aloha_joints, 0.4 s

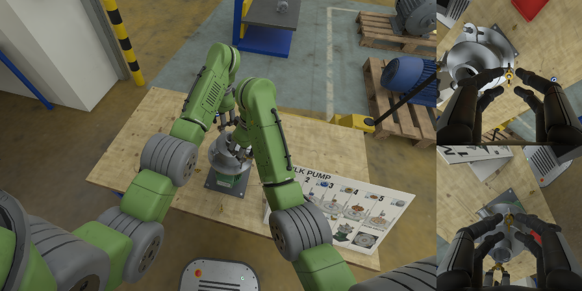R joints -21 -11 78 51 105 165 -11, 477 -43 1054, 0 0 -100, -73 68 1, 18, tips 19 -17 146, 18 17 147, -18 17 147, -18 -17 147. L joints -16 25 60 20 130 134 4, 605 43 1055, 0 0 -100, 79 61 0, 18, tips 18 17 147, 18 -16 147, -18 -17 147, -18 16 147. Torso joints 804. Base. Head 6 56. Camera 105 7 1639, 56 5 -83, 10 -100 0
[-0.288, 0.436, 1.054, 0.355, 2.271, 2.341, 0.075, 0.14, 0.018, 0.017, 0.147, 0.018, -0.016, 0.147, -0.018, -0.017, 0.147, -0.018, 0.016, 0.147, -0.371, -0.185, 1.365, 0.886, 1.831, 2.881, -0.193, 0.15, 0.019, -0.017, 0.146, 0.018, 0.017, 0.147, -0.018, 0.017, 0.147, -0.018, -0.017, 0.147, 0.804, 0.000, 0.000, 0.000, 0.097, 0.975]

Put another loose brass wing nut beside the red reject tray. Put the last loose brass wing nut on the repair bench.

[-0.288, 0.431, 1.027, 0.376, 2.285, 2.318, 0.097, 0.07, 0.018, 0.011, 0.147, 0.018, -0.011, 0.147, -0.018, -0.012, 0.147, -0.018, 0.011, 0.147, -0.370, -0.177, 1.314, 0.925, 1.848, 2.864, -0.178, 0.07, 0.019, -0.012, 0.146, 0.018, 0.011, 0.147, -0.018, 0.012, 0.147, -0.018, -0.012, 0.147, 0.804, 0.000, 0.000, 0.000, 0.096, 0.975]
